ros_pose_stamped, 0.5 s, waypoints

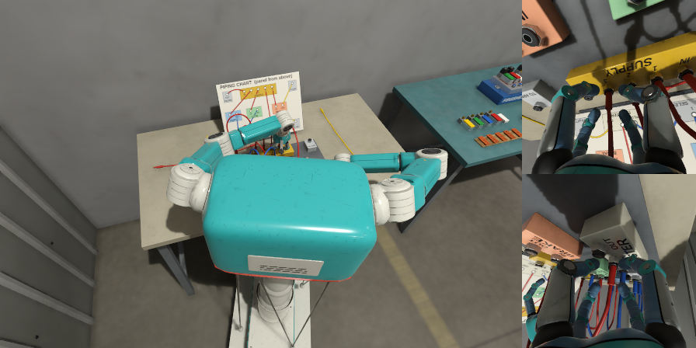R 373 -82 75, 23 63 -74, -65 67 36, 40, tips 0 -27 123, 27 0 124, 0 27 123, -27 0 123. L 557 24 84, 32 4 -95, -70 68 -22, 40, tips 0 27 123, 26 0 123, 0 -27 123, -30 0 123. Base. Camera -406 44 1075, 61 4 -79, 8 -100 1
right_pose: {position: {x: 0.3728, y: -0.0824, z: 0.0747}, orientation: {x: -0.294, y: 0.885, z: 0.281, w: 0.226}}
right_gripper: {position: 0.0401}
right_thumb: {thumb_x: 0.0000, thumb_y: -0.0266, thumb_z: 0.1232}
right_index: {index_x: 0.0269, index_y: 0.0000, index_z: 0.1235}
right_middle: {middle_x: 0.0000, middle_y: 0.0269, middle_z: 0.1233}
right_ring: {ring_x: -0.0269, ring_y: 0.0000, ring_z: 0.1232}
left_pose: {position: {x: 0.5573, y: 0.0237, z: 0.0839}, orientation: {x: -0.399, y: 0.902, z: -0.050, w: 0.157}}
left_gripper: {position: 0.0401}
left_thumb: {thumb_x: 0.0000, thumb_y: 0.0267, thumb_z: 0.1231}
left_index: {index_x: 0.0265, index_y: 0.0000, index_z: 0.1228}
left_middle: {middle_x: 0.0000, middle_y: -0.0268, middle_z: 0.1230}
left_ring: {ring_x: -0.0298, ring_y: 0.0000, ring_z: 0.1231}
base: {forward: 0.0000, left: 0.0000, turn_left: 0.000}

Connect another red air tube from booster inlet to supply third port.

right_pose: {position: {x: 0.3690, y: -0.1263, z: 0.1240}, orientation: {x: -0.280, y: 0.895, z: 0.271, w: 0.218}}
right_gripper: {position: 0.0399}
right_thumb: {thumb_x: 0.0000, thumb_y: -0.0264, thumb_z: 0.1233}
right_index: {index_x: 0.0270, index_y: 0.0000, index_z: 0.1235}
right_middle: {middle_x: 0.0000, middle_y: 0.0270, middle_z: 0.1232}
right_ring: {ring_x: -0.0276, ring_y: 0.0000, ring_z: 0.1231}
left_pose: {position: {x: 0.5154, y: 0.0307, z: 0.2053}, orientation: {x: -0.308, y: 0.948, z: -0.026, w: 0.075}}
left_thumb: {thumb_x: 0.0000, thumb_y: 0.0271, thumb_z: 0.1232}
left_index: {index_x: 0.0264, index_y: 0.0000, index_z: 0.1228}
left_middle: {middle_x: 0.0000, middle_y: -0.0275, middle_z: 0.1228}
left_ring: {ring_x: -0.0269, ring_y: 0.0000, ring_z: 0.1231}
base: {forward: -0.0002, left: 0.0000, turn_left: 0.000}
